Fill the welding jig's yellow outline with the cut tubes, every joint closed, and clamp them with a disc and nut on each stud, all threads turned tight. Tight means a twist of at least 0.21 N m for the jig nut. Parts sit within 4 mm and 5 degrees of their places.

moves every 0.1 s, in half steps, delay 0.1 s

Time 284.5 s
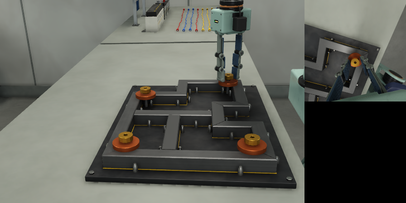C522 R553581505500600501579499561039e549455437

R500500500501386502500
R500500500501388502500
R500498500501386502500
R500498500503388501500
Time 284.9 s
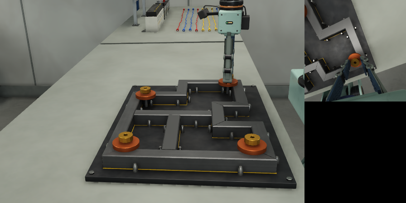C522 R552581505500600500504500600039e561448444

R500500500503388501500
R500500500500386500500
R501500502500386500500
R500500500500386500500
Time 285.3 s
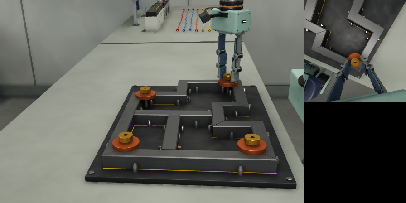C522 R552581505500600500426500567039e569446448

R499500498501388502500
R500500500501386502500
R500500500502384499500
R500500500502384499500
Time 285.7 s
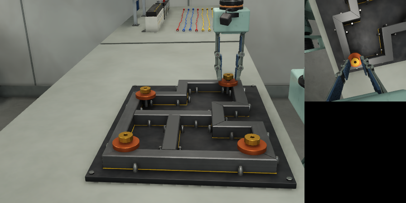C522 R552582505500600501401500486039e574445450

R500500500500388500500
R500500500500386500500
R500500500500386500500
R500500500500388500500
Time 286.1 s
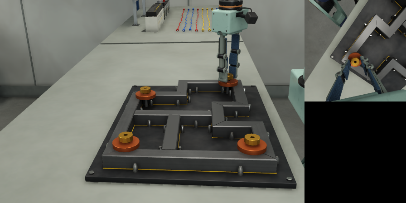C522 R552582504500600501447501416039e576445452

R500500500500388500500
R500500500500384500500
R500500500501384502500
R500500500501386502500
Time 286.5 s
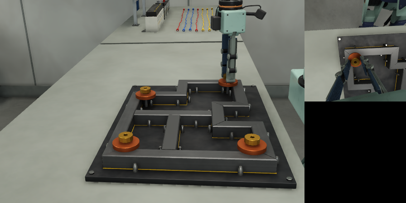C522 R552582505500600501530501405039e579444453

R502500499500386500500
R500500500500388500500
R498500501502386499500
R500500500502384499500
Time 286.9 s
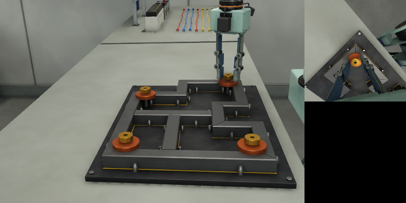C522 R552582504500600501592500461039e580444454

R500500500500386500500
R500500500500394500500
R500500500500434500500
R500500500500478500461
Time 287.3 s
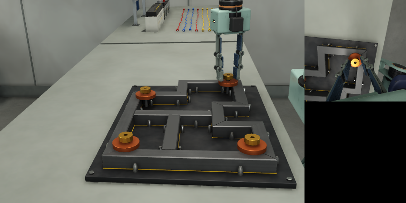C522 R552582504500600501595500532039e581444455

R500500500500498500500
hold
hold
hold
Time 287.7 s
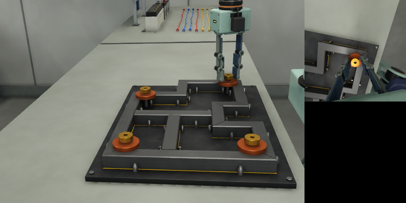C522 R552582504500600501594500533034e581444455

hold
hold
hold
R500500500500508500500
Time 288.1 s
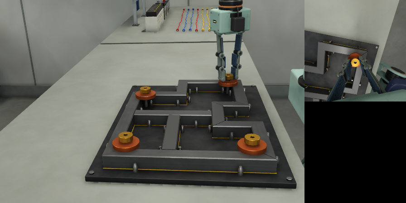C522 R552582504500600501594500533029e581444455

R500500500500546500500
R500500500500588500500
R500500500500608500500
R500500500500610500500
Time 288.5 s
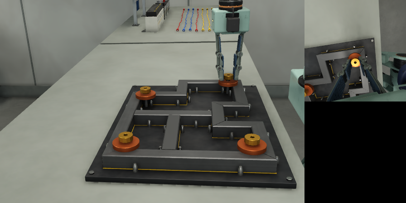C522 R552582504500600501597500478029e581444455

R500500500500610500500
R500500500500610500500
R498500501500610500500
R498500501500612500500
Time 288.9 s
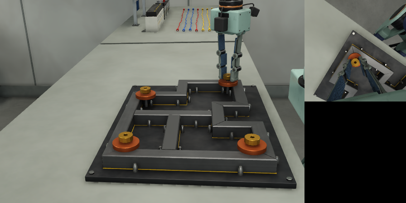C522 R552582504500600501548500412029e579444454

R498500501500610500500
R498500501500612500500
R498500501500610500500
R499500503500610500500e487502491
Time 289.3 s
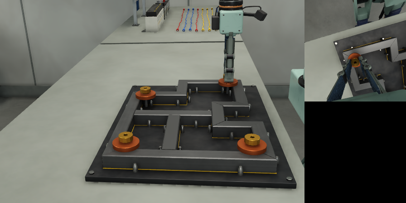C522 R552582504500600501467501406029e578444453

R499500503500612500500
R499500503500610500500
R499500503501610502500
R499500503500612500500
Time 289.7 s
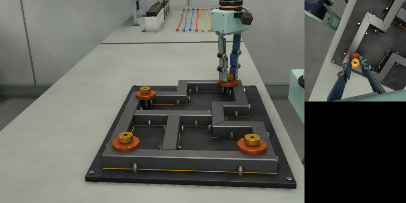C522 R552582504500600501407500462029e575445451

R499500503500612500500
R499500503500610500500e479504488
R499500503500612500500
R499500503500610500500
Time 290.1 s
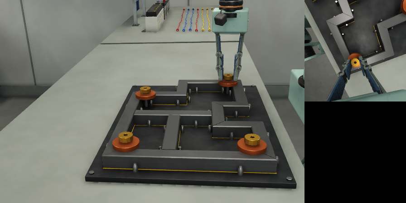C522 R552582504500600500410500544029e571446449

R501500502500610500500
R501500502500610500500
R501500502499610498500e462510481
R501500502497610499500
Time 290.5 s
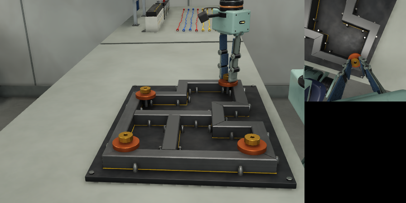C522 R552582505499600501474499596029e565447446

R501500502499610498500
R501500502499612498500
R501500502499610498500
R500500500497610499500
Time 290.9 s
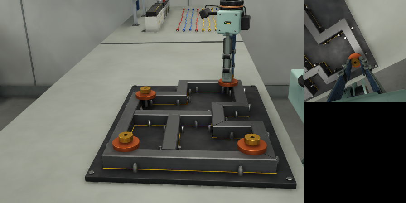C522 R552581505499600501555499584029e556451440

R500500500497610499500
R500502500497612499500
R500502500497610499500
R500502500497604499500
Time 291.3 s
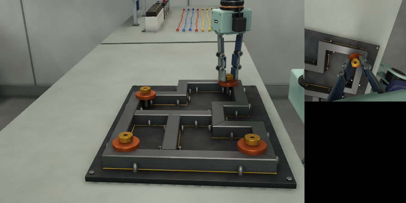C522 R553581505499600501599501514029e543459435

R500500500499564498500
hold
hold
hold
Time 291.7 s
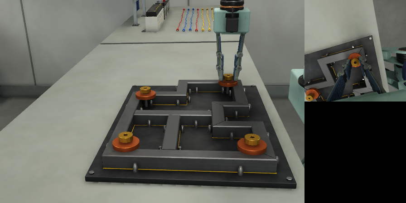C522 R553581505500600501599501486029e538462433

R500500500500500500510
R500500500500500500509
hold
hold
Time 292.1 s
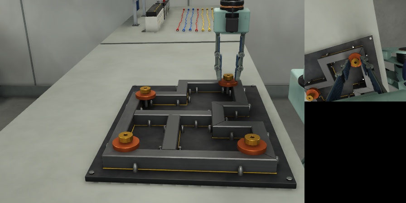C522 R553581505499600501599501486038e538462433

R500502500500474500500e487512497
R500502500500430500500e502500504
R497500499500400500500
R500498500501392502500
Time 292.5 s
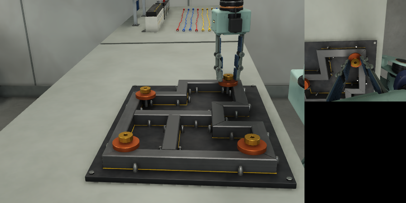C522 R552582505500600500595500531038e541461434

R502500499503390501500e571450530
R502500499503388501500
R500498500503390501500
R498500501503388501500
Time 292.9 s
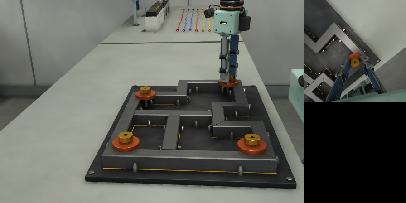C522 R552582505500600501540499592038e555451440

R500500500500390500500
R500498500500390500500
R500498500501390502500
R500500500501390502500
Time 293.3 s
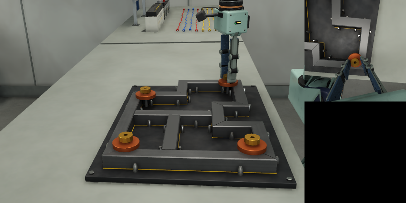C522 R552582505500600500457500590038e565447446

R500500500503392501500
R500500500502390499500
R500500500500390500500
R499500503500392500500
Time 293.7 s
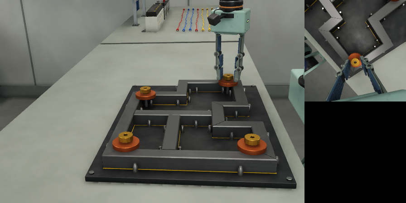C522 R552582505500600501404500529038e571446449

R500500500501390502500
R502500499501388502500
R500500500500390500500
R500500500502390499500
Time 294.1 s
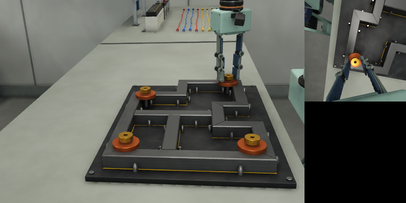C522 R552582505500600500415500447038e575445451

R500500500502390499500
R502500499500388500500
R500500500500390500500
R500500500500388500500
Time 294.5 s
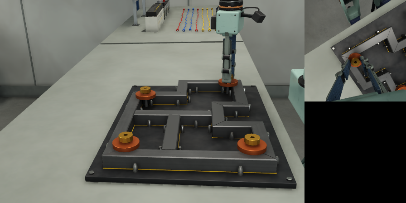C522 R552582504500600501483501402038e577445453

R500500500500390500500
R498500501500390500500
R500500500500390500500
R500500500500390500500
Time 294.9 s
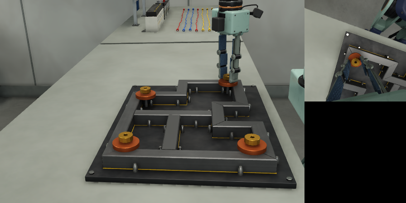C522 R552582504500600500562500422038e579444454

R500500500501390502500
R500500500501390502500
R502500499500390500500
R500500500502388499500
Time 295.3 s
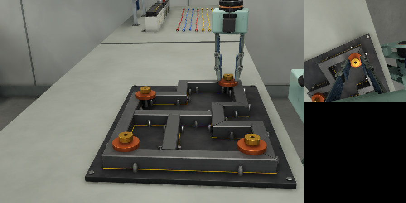C522 R552582504500600500600500494038e581444455

R500500500502414499500
R500500500500462500500
R500500500500490500462
hold
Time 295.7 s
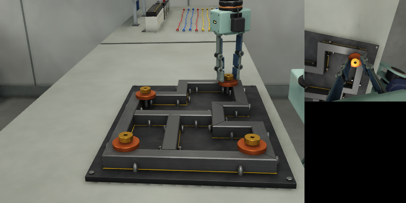C522 R552582504500600501594500533038e581444455

R500500500
hold
hold
hold
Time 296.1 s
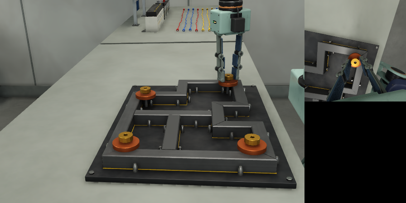C522 R552582504500600501594500533029e581444455

hold
hold
R500500500500526500500
R500500500498570501500
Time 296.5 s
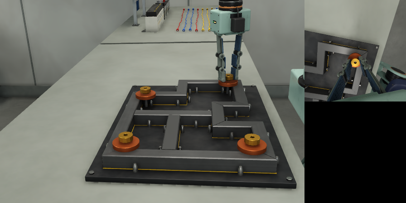C522 R552582504500600501597500526029e581444455

R500500500498600501500
R500500500500610500500
R500500500500612500500
R500500500500610500500
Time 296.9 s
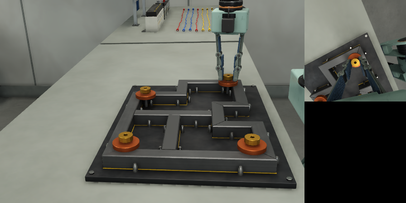C522 R552582504500600501586500448029e580444455

R498500501500610500500
R498500501500612500500
R498500501500612500500
R498500501500610500500
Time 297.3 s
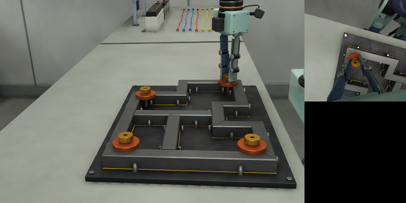C522 R552582504500600501518501402029e578444454

R498500501498610501500e485502492
R498500501498610501500
R498500501500608500500
R499500503500610500500
